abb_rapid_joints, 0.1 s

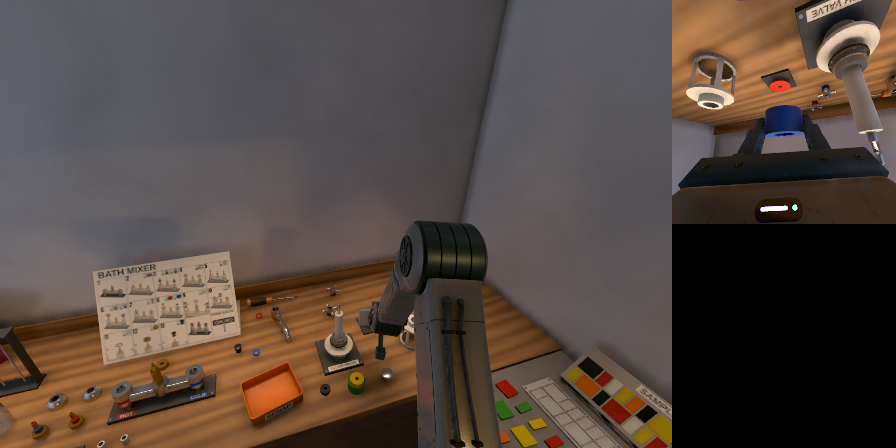R joints 14 40 6 114 6 -21 -9, 678 -96 165, 73 -11 -68, 15 99 0, 51. Torso joints 596. Base. Camera 14 135 840, 88 -15 -45, -16 -99 0
MoveAbsJ [13.9,40.4,6.2,113.8,6.4,-21.4,-9.2], vmax, fine, tool0;
g_MoveTo 50.6;
Set_torso [596.2];
Set_base [0.0,0.0,0.0];

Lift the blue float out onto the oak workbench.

MoveAbsJ [15.5,47.5,6.2,112.4,4.9,-27.1,-8.4], vmax, fine, tool0;
g_MoveTo 44.7;
